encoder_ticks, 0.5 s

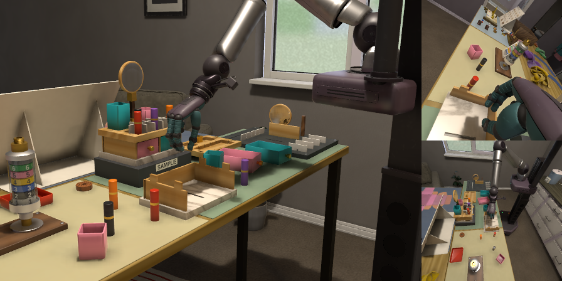R joints -20 61 39 101 -47 -1 -4, 318 465 143, -7 7 -100, 5 100 7, 19, tips 15 30 124, 23 63 125, 6 63 126, -10 41 63, -22 39 58. Torso joints 842. Base. Camera -621 1187 452, 73 -64 -24, -65 -76 1
1815,2743,2490,3196,1508,2038,2000,19,15,30,124,23,63,125,6,63,126,-10,41,63,-22,39,58,842,0,0,2048

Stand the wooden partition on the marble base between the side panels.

1728,2577,2217,3388,1748,1810,2062,19,15,29,124,23,64,125,6,63,126,-10,41,65,-22,39,59,842,0,0,2048
